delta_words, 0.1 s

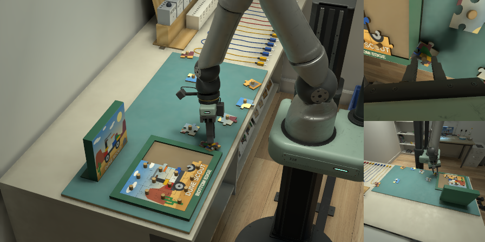R 83 1062 1273, 6 96 -27, 15 25 95, 28. Camera 1115, -1 62 79, 100 1 0

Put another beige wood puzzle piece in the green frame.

R left 1 down 10 near 2 open 1
